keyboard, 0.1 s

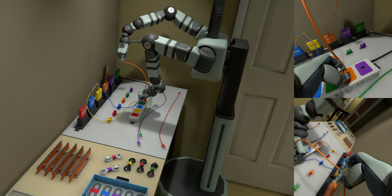R -82 684 1752, 0 100 0, -26 0 -97, 0, tips 14 33 91, 16 44 92, 5 38 53, -8 36 47. L 66 902 1718, 7 86 51, 99 1 -16, 0, tips 13 -30 104, 15 -46 105, 6 -37 55, -8 -35 50. Base. Camera 945, 4 46 89, 100 -10 0

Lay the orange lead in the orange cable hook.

L> d1 r2 s1 z15 thumb 0 2 0 index 0 -2 0 middle 0 -1 1 ring 0 0 2
